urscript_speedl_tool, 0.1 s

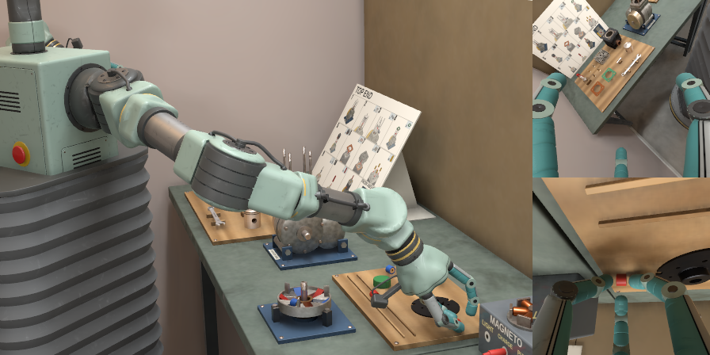R 303 636 1314, 58 81 7, 30 -29 91, 25, tips 0 -21 146, 17 10 146, -18 10 146. L -411 361 2029, 73 66 -16, -21 0 -98, 142, tips 0 82 147, 71 -41 147, -71 -41 147. Base. Camera 669, -1 28 96, 100 4 0

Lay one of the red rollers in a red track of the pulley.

speedl(in_tool([0.000, 0.000, 0.000, 0.00, 0.00, 0.00]), a=5) # right
rq_move(218) # right
set_thumb([0.000, 0.041, 0.000]) # right
set_index([-0.033, -0.015, 0.000]) # right
set_middle([0.034, -0.018, 0.001]) # right
speedl(in_tool([0.000, 0.000, 0.000, 0.00, 0.00, 0.00]), a=5) # left
rq_move(0) # left
set_thumb([0.000, 0.000, 0.000]) # left
set_index([0.000, 0.000, 0.000]) # left
set_middle([0.000, 0.000, 0.000]) # left
set_base([0.000, 0.000, 0.00])
